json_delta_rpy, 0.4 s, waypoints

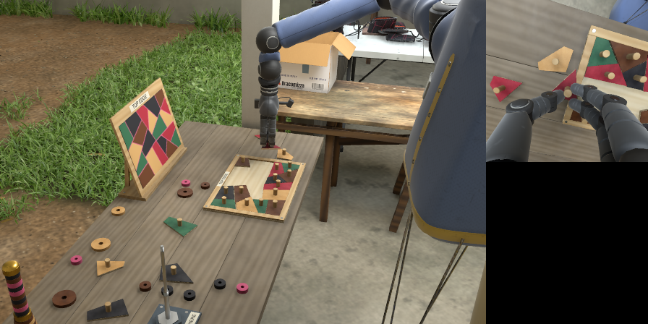R 567 -652 79, 0 0 -100, -8 100 0, 7, tips 0 -15 176, 15 15 178, -15 14 178. Base. Camera 358 1130 966, 15 -87 -48, -99 -16 0

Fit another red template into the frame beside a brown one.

{"arm": {"position": {"x": 41.6, "y": 54.2, "z": -13.2}, "rotation": {"roll": -0.2, "pitch": -0.2, "yaw": 31.0}, "grip": 0.04, "thumb": {"thumb_x": 0.0, "thumb_y": 1.0, "thumb_z": -0.4}, "index": {"index_x": 0.0, "index_y": -1.8, "index_z": -0.7}, "middle": {"middle_x": 0.0, "middle_y": 0.3, "middle_z": 0.1}}, "base": {"forward": -0.1, "left": 0.0, "turn_left": -0.1}}
